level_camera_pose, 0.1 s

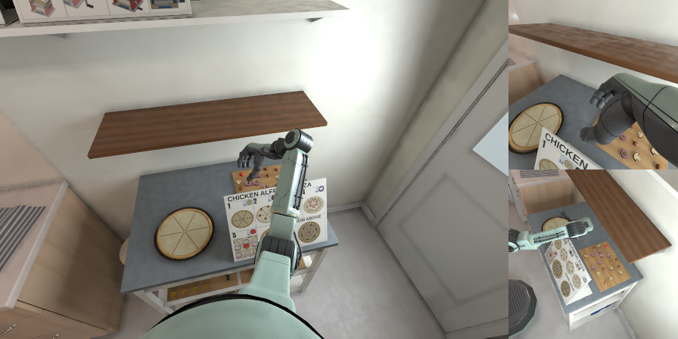R -33 636 594, -45 87 -21, -41 1 91, 59, tips 19 17 149, 27 96 150, 5 95 150, -16 97 145. Base. Head -15 47. Camera 951, 0 73 69, 100 0 0
R492659398455587479459501591059t500500500i500500500m500500500r500500500 B500500500 E500500

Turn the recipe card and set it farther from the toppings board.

R505659398453587483466500594060
